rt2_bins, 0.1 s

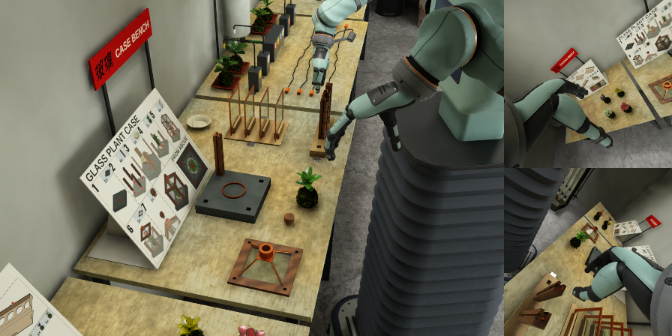R 262 -356 217, 0 1 -100, 43 90 1, 21, tips 13 16 104, 13 62 105, 6 36 62. L 352 405 538, 0 0 -100, -100 0 0, 81, tips 13 10 103, 18 -89 104, 3 -89 105. Base. Camera 560 1046 1007, -5 -79 -61, -100 8 -2

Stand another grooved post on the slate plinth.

0 125 127 124 128 128 133 190 128 128 128 128 128 128 128 128 128 128 128 128 128 128 128 0 128 128 128 128 128 128 128 128 128 128 128 128
